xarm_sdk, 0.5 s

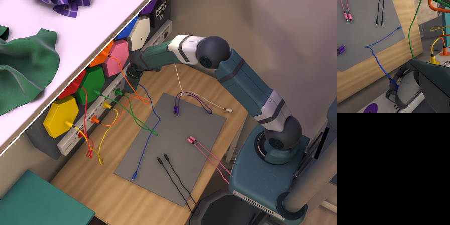R 707 -69 298, 47 -58 -66, -3 74 -67, 1, tips 19 35 106, 19 57 107, 6 45 63. Base. Camera 95 682 1493, 27 -48 -83, -86 -51 1
arm.set_servo_cartesian([706.9, -68.6, 298.5, -134.8, 19.4, -159.2])
arm.set_gripper_position(6)
arm.move_thumb(18.9, 35.2, 105.6)
arm.move_index(18.7, 56.6, 107.3)
arm.move_middle(6.5, 45.1, 62.7)
base.move(0.0, 0.0, 0.0)

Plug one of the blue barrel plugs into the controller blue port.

arm.set_servo_cartesian([710.9, -64.5, 304.5, -134.9, 19.3, -159.2])
arm.set_gripper_position(4)
arm.move_thumb(19.8, 52.9, 96.6)
arm.move_index(22.6, 38.5, 94.2)
arm.move_middle(6.5, 45.1, 62.8)
base.move(0.2, 0.0, 0.0)
